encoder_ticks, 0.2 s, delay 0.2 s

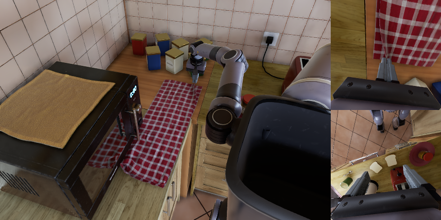R joints 154 20 -121 83 -32 98 -130, 374 -124 402, 0 0 -100, 0 100 0, 94. L joints 100 4 119 55 -112 -67 -48, 547 506 58, 11 3 -99, -11 99 2, 2. Torso joints 421. Camera -461 181 844, 64 33 -69, 44 -90 -2
3802,2270,671,2991,1681,3162,570,94,3189,2096,3403,2678,770,1281,1502,2,421

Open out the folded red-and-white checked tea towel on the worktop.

3801,2270,671,2993,1681,3160,571,94,3202,2107,3391,2674,764,1265,1494,0,421
